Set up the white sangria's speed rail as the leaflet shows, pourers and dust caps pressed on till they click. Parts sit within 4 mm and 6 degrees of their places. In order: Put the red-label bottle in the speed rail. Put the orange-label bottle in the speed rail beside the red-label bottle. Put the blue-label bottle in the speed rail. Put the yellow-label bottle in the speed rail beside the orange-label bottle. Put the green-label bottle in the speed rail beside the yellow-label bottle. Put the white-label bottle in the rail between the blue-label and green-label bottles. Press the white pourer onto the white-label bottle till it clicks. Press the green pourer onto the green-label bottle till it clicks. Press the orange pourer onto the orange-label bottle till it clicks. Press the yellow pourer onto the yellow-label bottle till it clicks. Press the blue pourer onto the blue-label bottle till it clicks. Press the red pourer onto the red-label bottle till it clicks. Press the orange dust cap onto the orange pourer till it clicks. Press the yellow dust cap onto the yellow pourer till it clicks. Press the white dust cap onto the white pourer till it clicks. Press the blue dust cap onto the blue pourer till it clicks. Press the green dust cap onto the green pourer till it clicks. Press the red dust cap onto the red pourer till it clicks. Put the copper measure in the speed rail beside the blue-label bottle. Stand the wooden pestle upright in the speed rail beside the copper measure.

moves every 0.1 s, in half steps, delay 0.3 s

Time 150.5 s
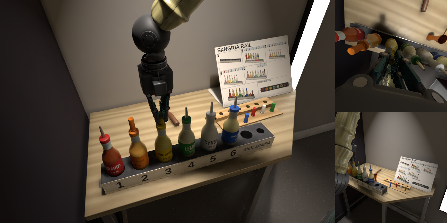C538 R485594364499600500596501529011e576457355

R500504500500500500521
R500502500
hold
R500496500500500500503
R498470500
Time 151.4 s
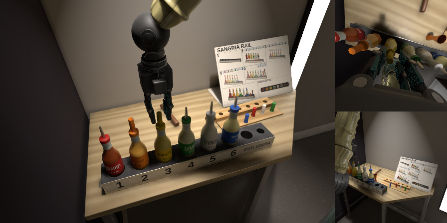C538 R485591364500600500596500529034e577456354

R580490551e574494521
R585514552e569500526
R585524554e563504527
R585530552e556506526
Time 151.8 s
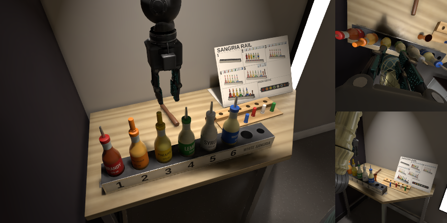C538 R494578370499600500596501529034e592451354

R582534550e554510524
R580538551e552512524
R580540551e550514525
R580540551e548514525
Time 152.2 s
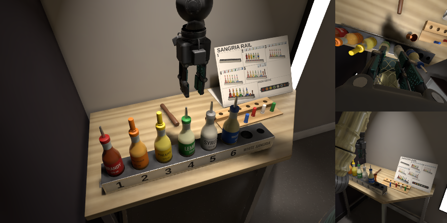C538 R513583381499600499596501529034e607452360

R580540549e548516523
R580540549e546518523
R580540551e546518521
R580542551e546520521
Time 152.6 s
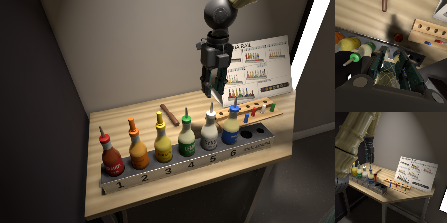C538 R528591392499600499596501529034e619455367

R578542549e546524523
R578542549e546524521
R578542549e544526522
R578544549e544526522
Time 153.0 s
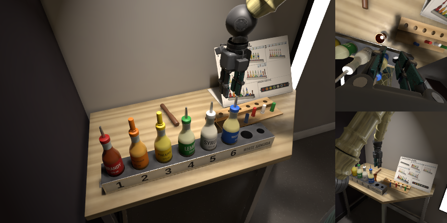C538 R547600403499600499596501529034e631460372

R578544549e541528520
R578546549e541532520
R576546549e541534520
R574546549e541534520
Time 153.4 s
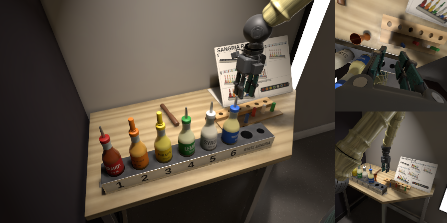C538 R567611415499600499596501529034e642466378

R574548548e539536520
R572550546e536536521
R567548542e531536520
R549538531e520528515
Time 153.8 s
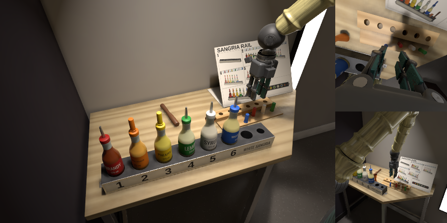C538 R584621426499600499596501529034e653474382

R529528518e510520511
R514516510
R505508503
R500504500
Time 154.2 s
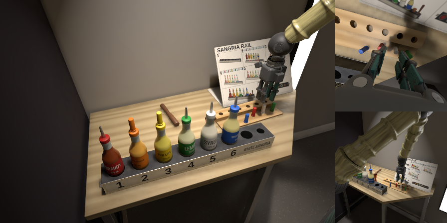C538 R598631435499600499596501529034e661482386

hold
hold
hold
hold
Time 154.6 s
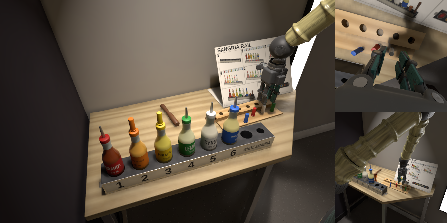C538 R601634437500600500596500529034e661484388

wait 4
R500524500
R500548502500500500490
R499554504e480528529
R500544500e483522523
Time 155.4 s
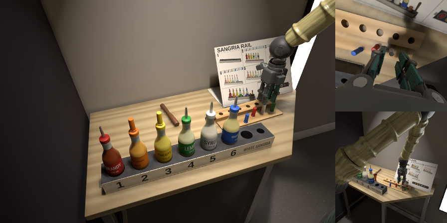C538 R601634437500600500596500529034e661484388

R502524498e488514514
R500506498e497504505
hold
R500498500500500500476
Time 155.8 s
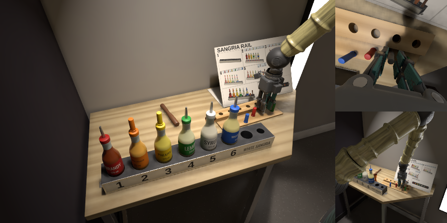C538 R601646437500600499596500529024e656489393

hold
hold
hold
hold
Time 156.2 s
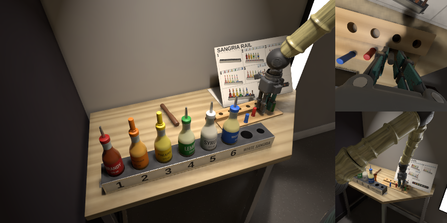C538 R601646437500600500596500529016e656490394

hold
R498474498
R495446495
R483424484e519460463
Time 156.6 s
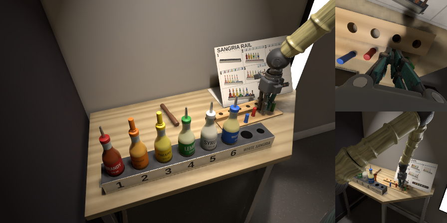C538 R601646437500600500596500529010e656490394

R470414474e512454458
R459414468e500450458
R452418461e494452460
R445426456e484454464
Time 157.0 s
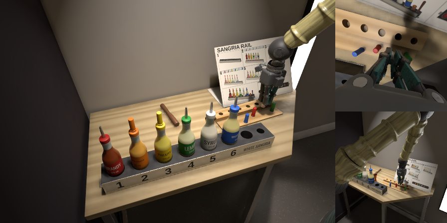C538 R598634435499600500596501529010e659484389

R438432451e479458467
R436440449e473462470
R433444447e472464472
R431446446e468466475
